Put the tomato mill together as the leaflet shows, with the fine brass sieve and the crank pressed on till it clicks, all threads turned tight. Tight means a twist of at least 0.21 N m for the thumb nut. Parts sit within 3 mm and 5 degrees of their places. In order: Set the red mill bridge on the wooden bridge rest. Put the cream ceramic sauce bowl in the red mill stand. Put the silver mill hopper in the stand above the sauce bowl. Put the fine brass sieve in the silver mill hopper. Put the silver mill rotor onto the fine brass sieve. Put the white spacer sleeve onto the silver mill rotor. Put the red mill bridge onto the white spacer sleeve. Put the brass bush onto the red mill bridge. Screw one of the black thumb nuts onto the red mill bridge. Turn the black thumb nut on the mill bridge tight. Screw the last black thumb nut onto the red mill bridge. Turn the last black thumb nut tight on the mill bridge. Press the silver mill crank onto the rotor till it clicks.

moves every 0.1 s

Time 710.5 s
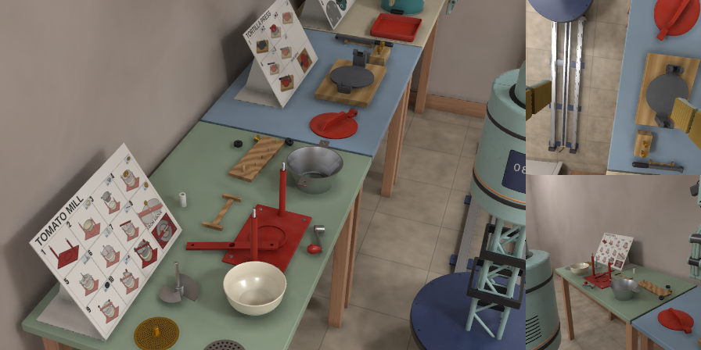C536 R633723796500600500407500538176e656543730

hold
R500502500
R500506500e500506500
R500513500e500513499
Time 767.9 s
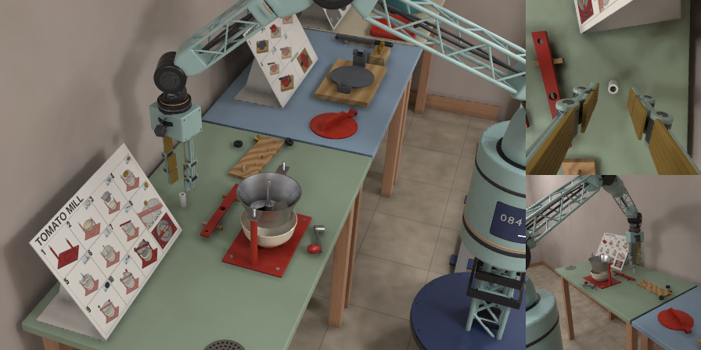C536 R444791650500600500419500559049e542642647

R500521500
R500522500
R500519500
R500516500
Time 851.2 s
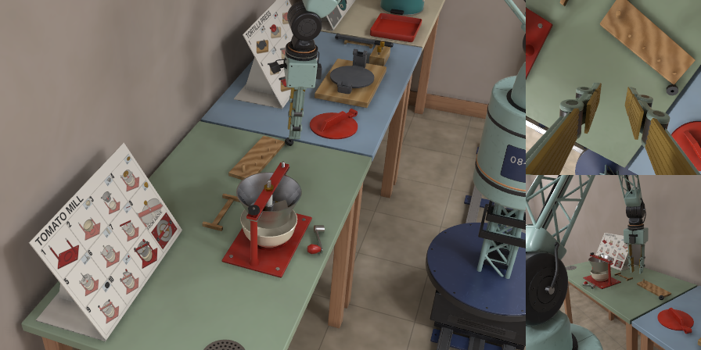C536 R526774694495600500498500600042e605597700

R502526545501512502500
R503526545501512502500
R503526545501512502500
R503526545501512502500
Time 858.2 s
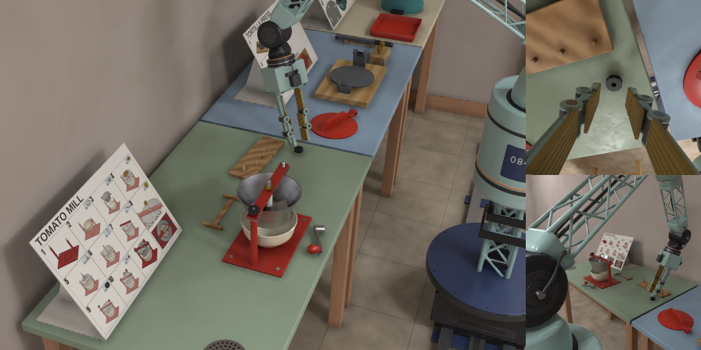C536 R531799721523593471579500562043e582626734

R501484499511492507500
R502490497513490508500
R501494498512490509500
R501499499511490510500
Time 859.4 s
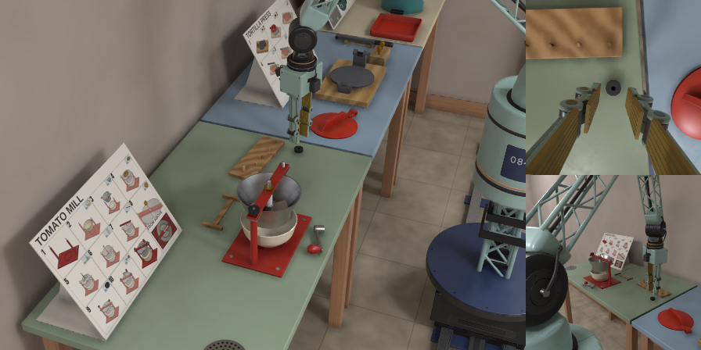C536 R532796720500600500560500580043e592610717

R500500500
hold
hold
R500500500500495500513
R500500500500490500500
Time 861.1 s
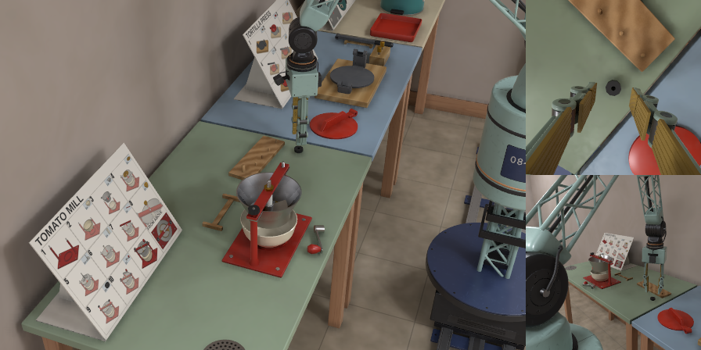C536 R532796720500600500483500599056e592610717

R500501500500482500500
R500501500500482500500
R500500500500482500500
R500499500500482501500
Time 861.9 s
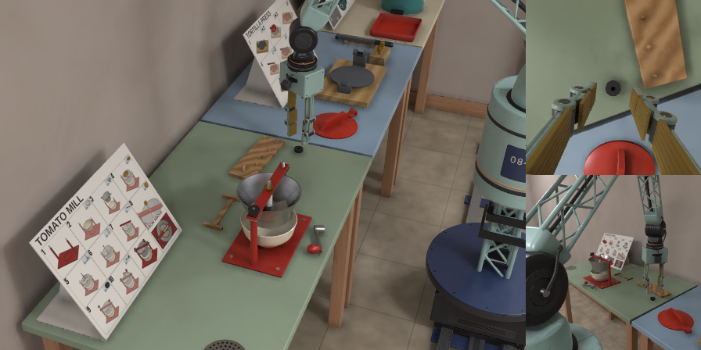C536 R532796720500600500435500576056e592610717

R500500500500482500500
R500500500500482500500
R500500500500485500500
R500500500500488500500
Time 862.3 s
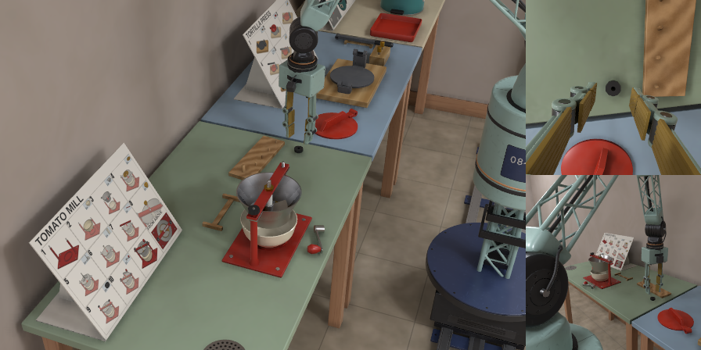C536 R532796720500600500418500558056e592610717

R500501500500490500500
R500500500500491500500
R500500500500494500500
hold
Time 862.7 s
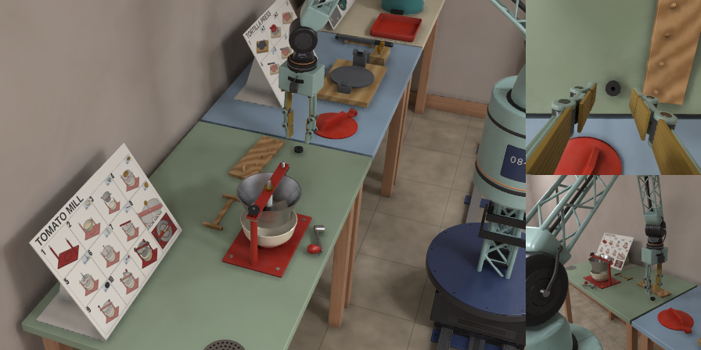C536 R532796720500600500412500548056e592610717

hold
hold
R500509500
R500518500
R500523500
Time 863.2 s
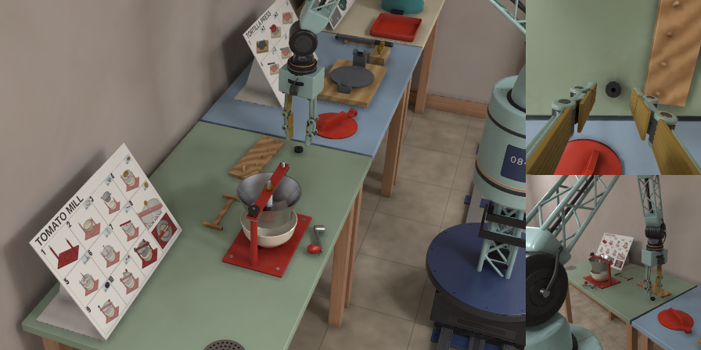C536 R532800720500600500413500549056e590613717

R500520500
R500516500
R500513500
hold
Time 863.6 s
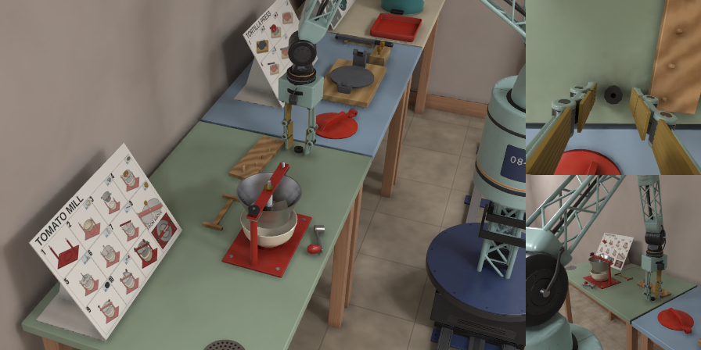C536 R532807720500600500413500549056e586618718

R500502501
hold
R500500500
hold
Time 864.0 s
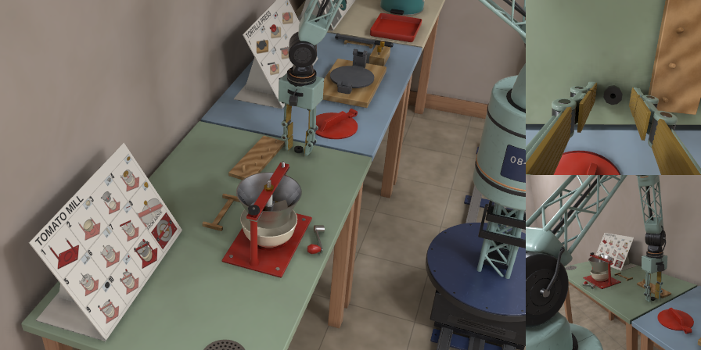C536 R532808720500600500413500549056e586618718

hold
hold
R500500499
hold
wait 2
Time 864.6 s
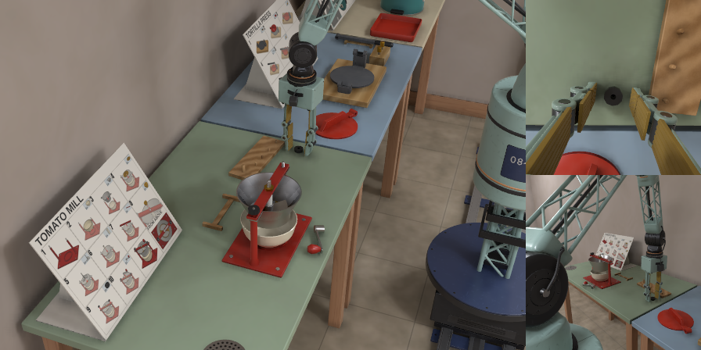C536 R532808720500600500413500549056e586618718

R500500500500500500461
hold
hold
hold
hold
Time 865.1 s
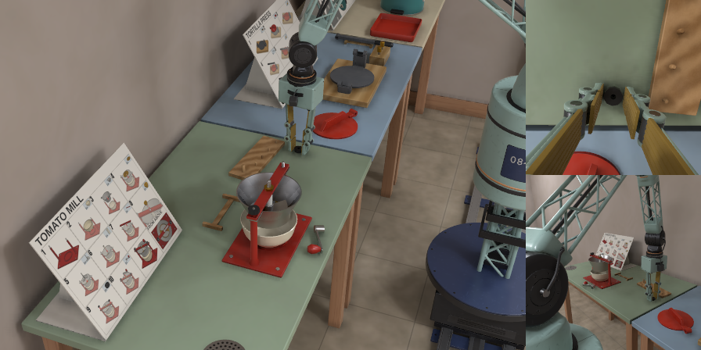C536 R532808720500600500413500549029e586618718

hold
hold
hold
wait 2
R500491500
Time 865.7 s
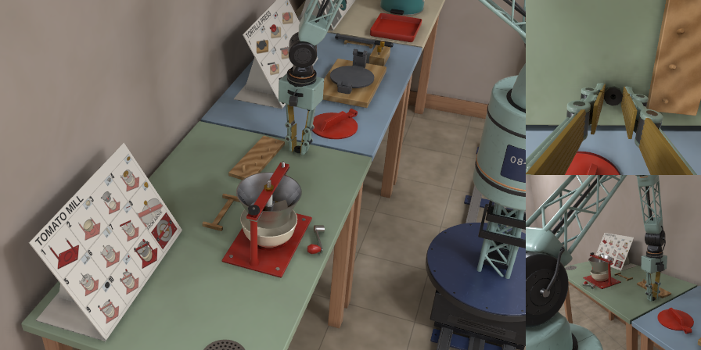C536 R532808720500600500413500549028e586618718

R500482499500498500500
R500476497500491500500
R499477494500485499500
R497477488500482499500
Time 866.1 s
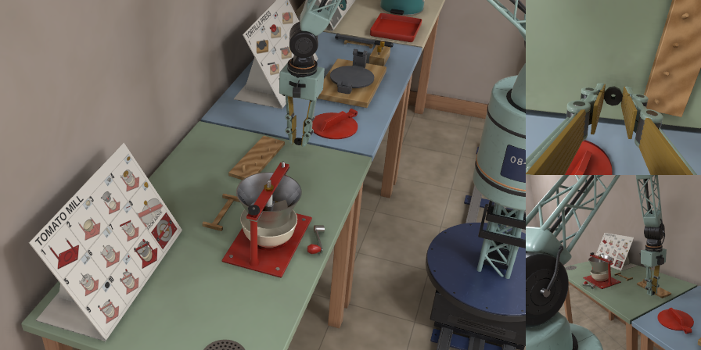C536 R532798718500600500406500535028e591612717

R496477482500481499500
R496480477501481499500
R495481475500482500500
R495483473500482500500
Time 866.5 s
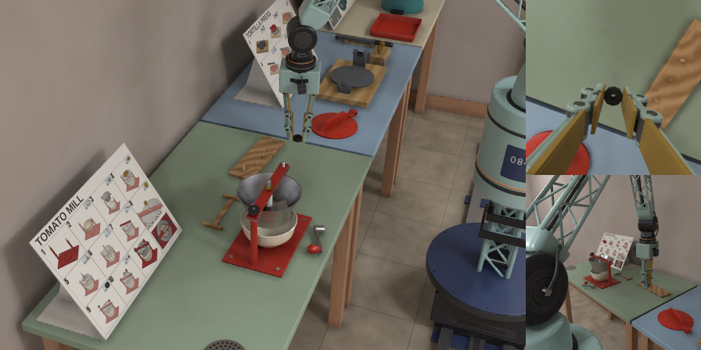C536 R530789708500600501400500508028e595607710

R495483474499482500500
R495484473499482500500
R495484474499482499500
R495484473499482499500
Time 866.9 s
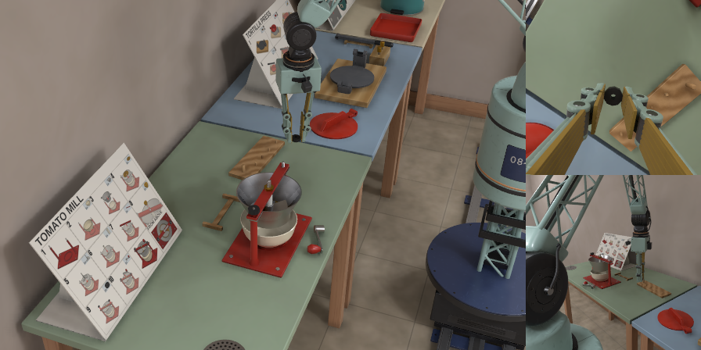C536 R528782697500600501402500481028e598604703

R495483474499482500500
R495484474499481500500
R495483474499481500500
R495484473499482500500
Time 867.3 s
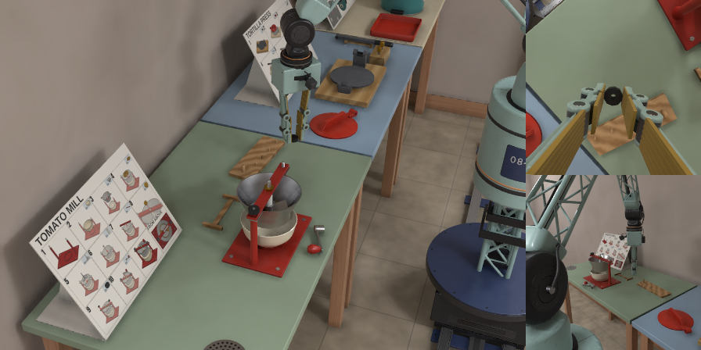C536 R525775686500600500411500455028e601601697

R495484473499482500500
R495484474499482500500
R495484474500482500500
R495483474500482500500
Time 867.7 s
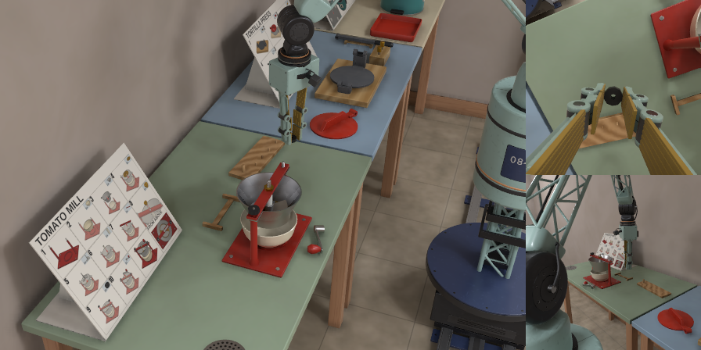C536 R523768675500600501426500433028e604600691

R495483473499482500500
R495483474499482499500
R495484474499482500500
R495485473499482500500
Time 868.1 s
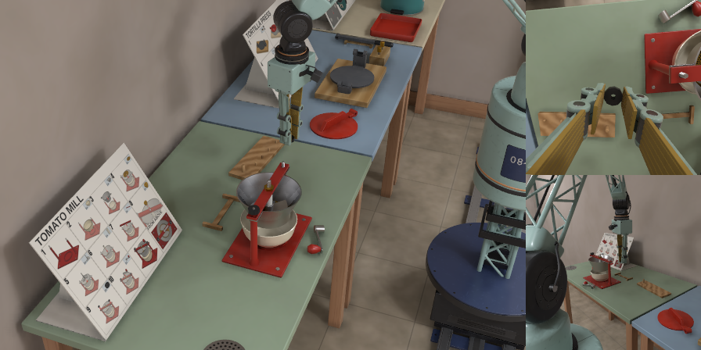C536 R521761664500600501447501415028e607598685

R495485473499481500500
R495486473499481500500
R495486473500482500500
R495486472500482500500
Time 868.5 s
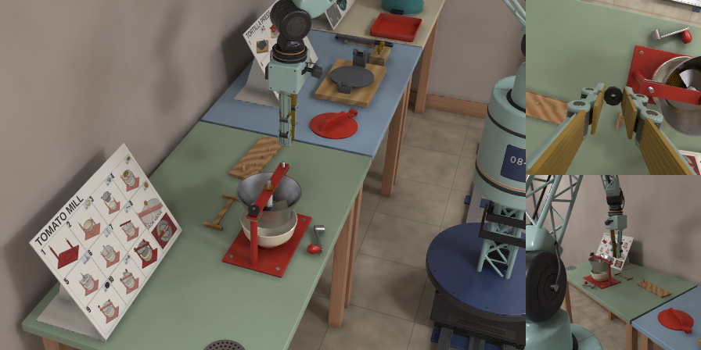C536 R519755652500600501472501404028e608598680

R495486472499482500500
R495487472499482499500
R495488473499482500500
R495490476499484500500
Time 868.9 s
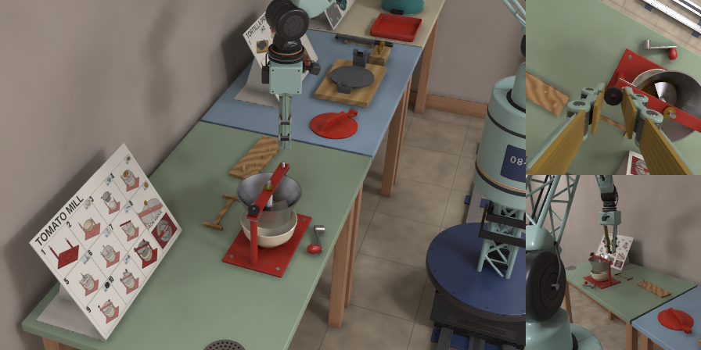C536 R517750641501600501498501400028e609599674

R496491481499488500500
R497495489499493500500
hold
hold
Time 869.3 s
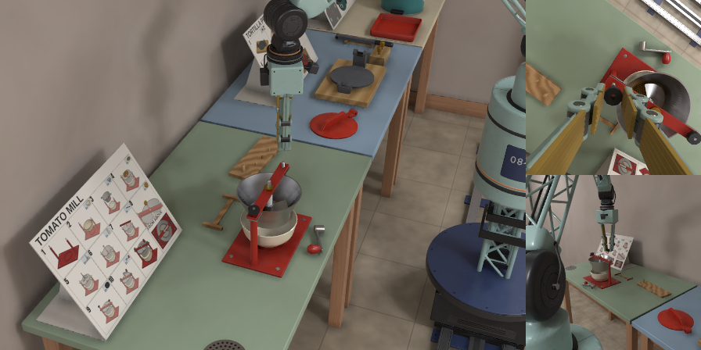C536 R516748637501600500507500400028e609600672

hold
R500509500
R500518500
R500523500
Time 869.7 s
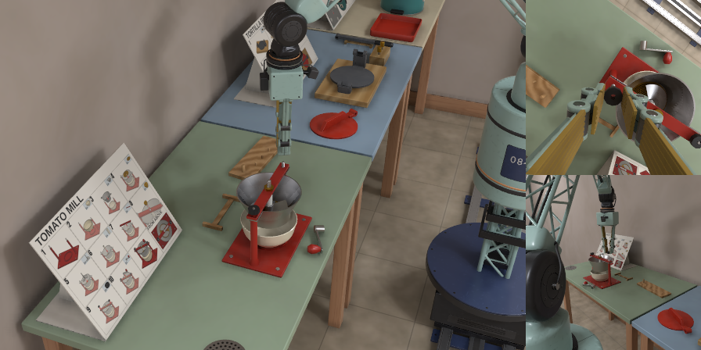C536 R516751637501600500507500400028e607602671

R501521500
R501516500
R500512500
R500507500
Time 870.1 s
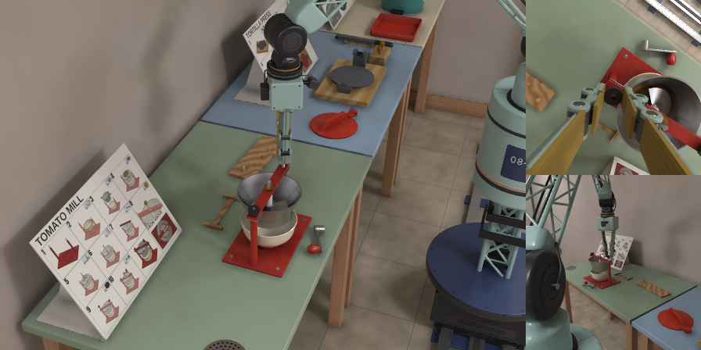C536 R516759637501600500507500400028e605604670

R500507500
R501506500
R500507500
R500507500
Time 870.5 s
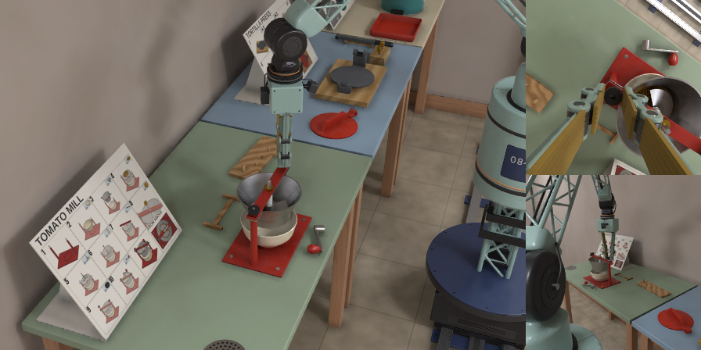C536 R516761637501600500507500400028e604606670

R500506500
R500504500
hold
hold
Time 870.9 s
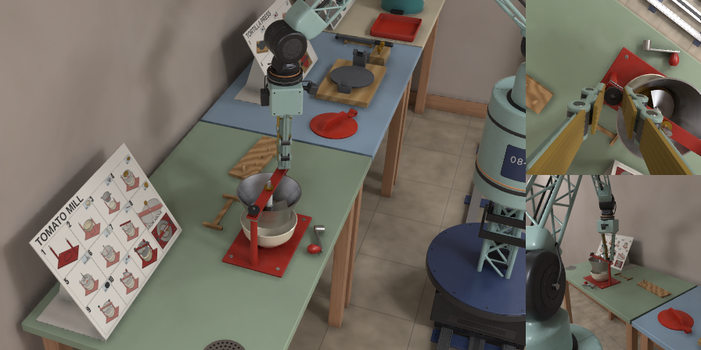C536 R516763637501600500507500400028e603606670

R499502500500517501500
R499502499500533500500
R499502499500541500500
R499502499500541500500
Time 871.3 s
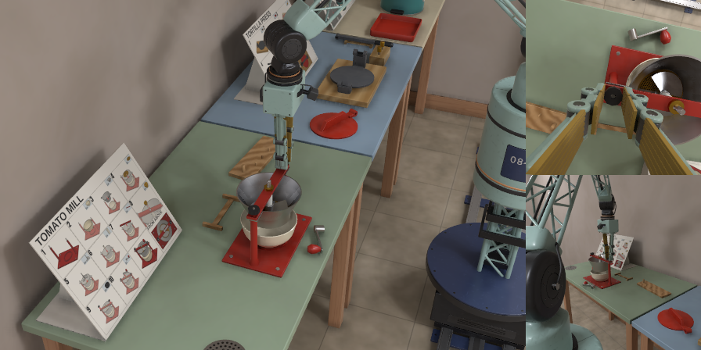C536 R516763637501600500462500407028e603606670

R499502499501542501500
R499502499501541501500
R499502499500542500500
R499502499499542500500
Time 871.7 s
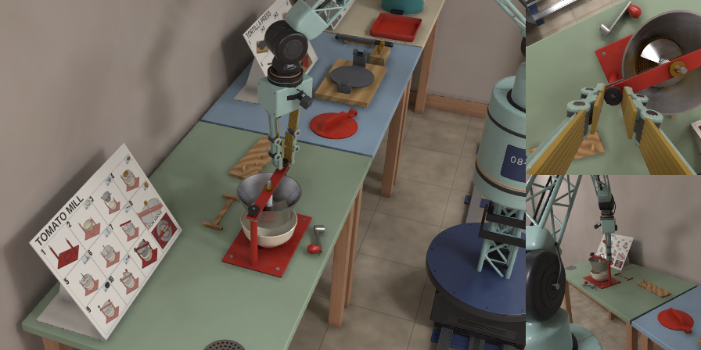C536 R516763637501600500416501445029e603606669

R499502499500542500500
R499502499500541500500
R499502499500541500500
R498502499500541500500
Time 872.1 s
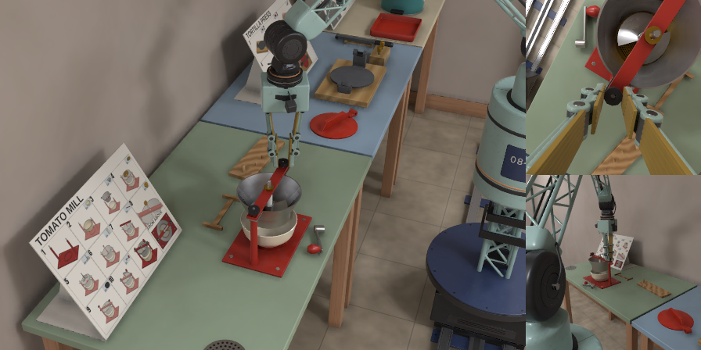C536 R516763637501600500400501503028e603606669

R498502499500542500500
R498502500500541501500
R498502500500541501500
R498502499500541501500
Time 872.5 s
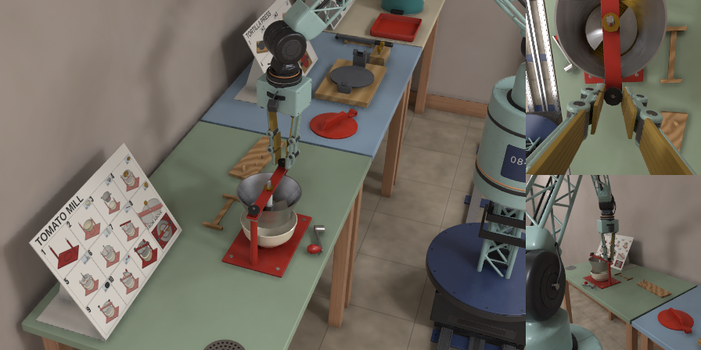C536 R516763637501600501419500559028e603607669

R498502500500542501500
R498502500500542501500
R498502500500542501500
R498502500500541501500
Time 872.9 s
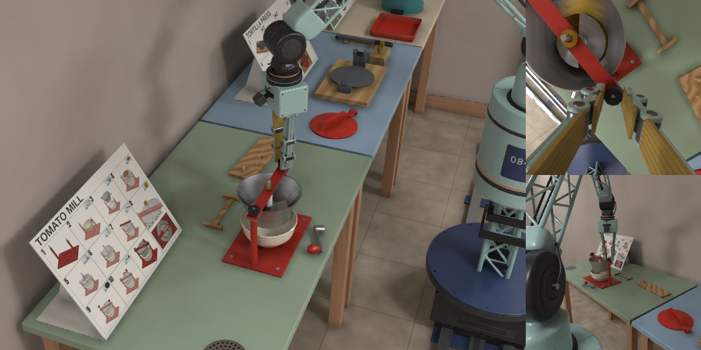C536 R516763637501600500461500592028e603607670

R498502500500541501500
R498502500501541501500
R498502500501541501500
R498502500500541501500
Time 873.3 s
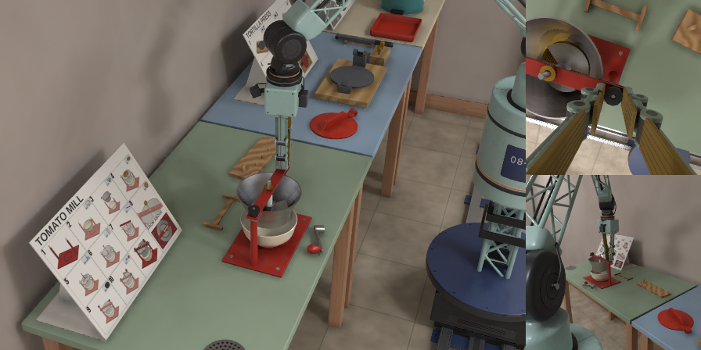C536 R516763637501600500527500596029e603607670

R498502500500542501500
R499502500500542500500
R499502500500541500500
R499502500500541501500
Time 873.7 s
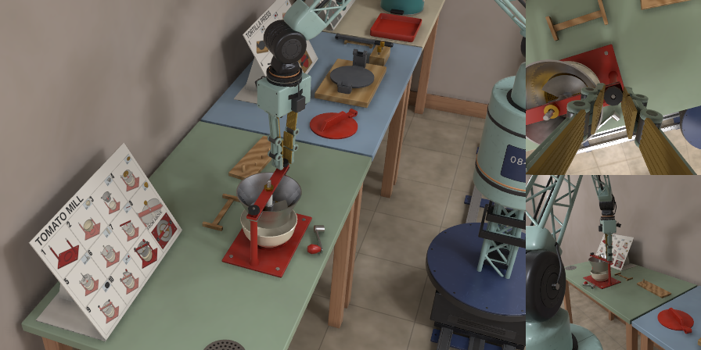C536 R516763637501600500572500570028e603606670

R499502500501541501500
R499502500500542500500
R499502500500542500500
R499502500500541500500
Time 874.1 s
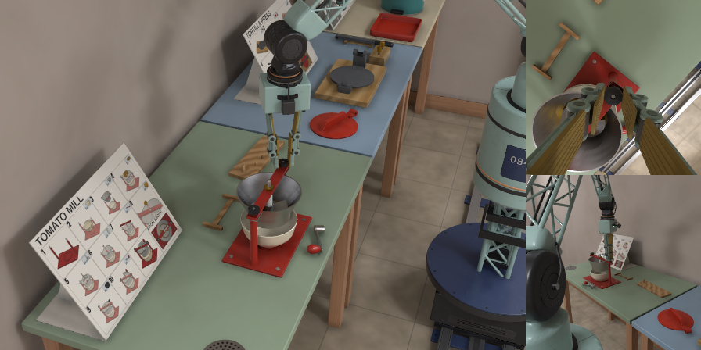C536 R516763637500600500600500509028e603606670

R499502500500541500500
R499502500500541500500
R499502500500541500500
R499502500500542500500
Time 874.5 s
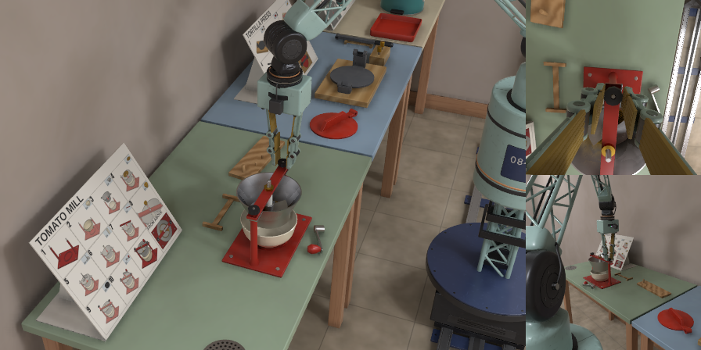C536 R516763637501600500587499451028e603606670

R499502500500542501500
R499501500500536501500
R499501500500521500500
hold
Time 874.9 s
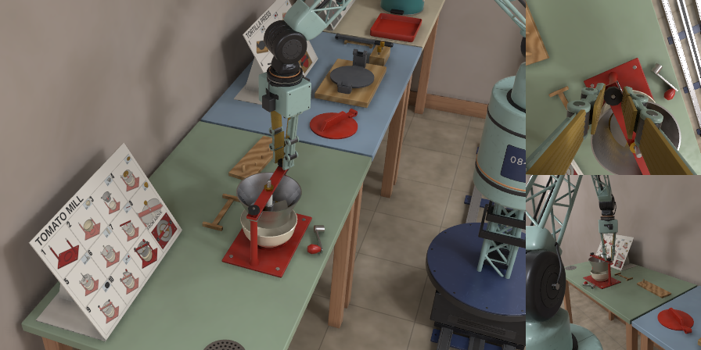C536 R516763637501600500560500420028e603606670

hold
R499501500500500501510
R499501500500500501509
hold
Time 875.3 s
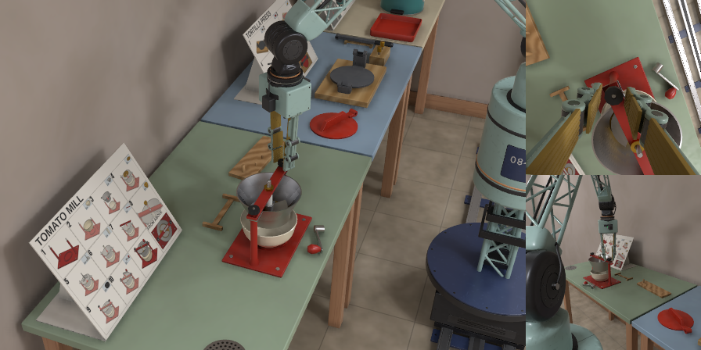C536 R516763637500600500560500420038e603606670

hold
hold
R500500500500488500500
R500500500500472499500
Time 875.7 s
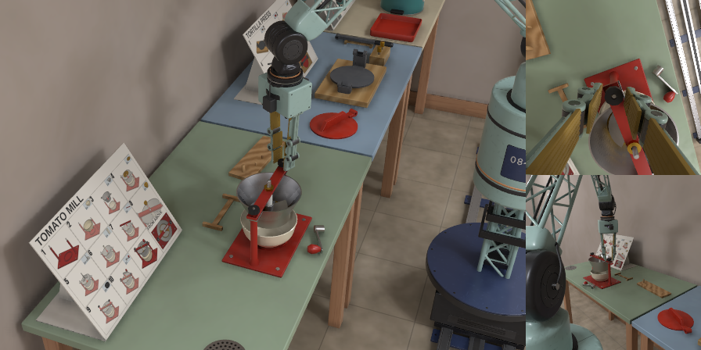C536 R516763637500600500569500428038e603606670

R500500500500462499500
R500500500500459500500
R500500500500459500500
R500500500500459500500
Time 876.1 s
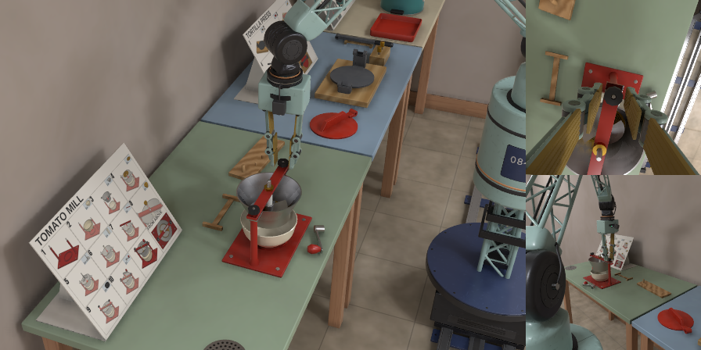C536 R516763637500600500598500479038e603606670

R500500500500459500500
R500500500500459500500
R500500500500459500500
R500500500500459500500
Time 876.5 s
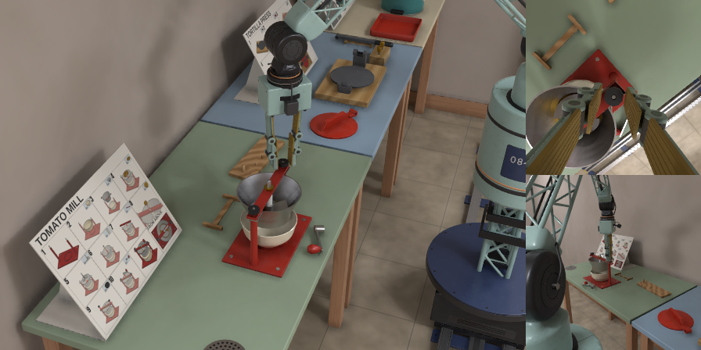C536 R516763637500600501595500532038e603606669

R500500500500460500500
R500500500500460499500
R500501500500459499500
R500500500500459500500
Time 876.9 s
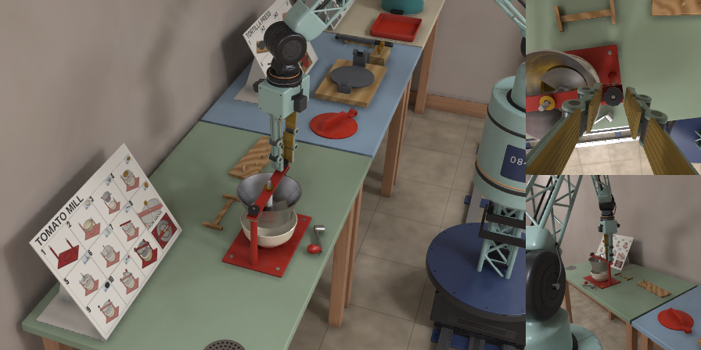C536 R516763637500600501554499584038e603607669

R500499500499459500500
R500499500500459500500
R500500500500460500500
R500500499500460500500
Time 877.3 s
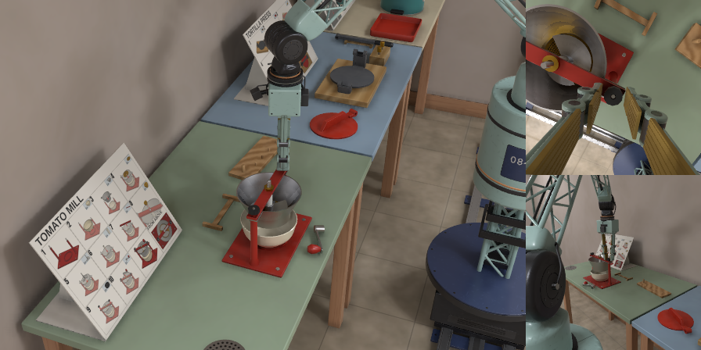C536 R516763637500600500497500600038e603606670

R500500500500459500500
R500500500500459500500
R500500500500459500500
R500500500500459499500
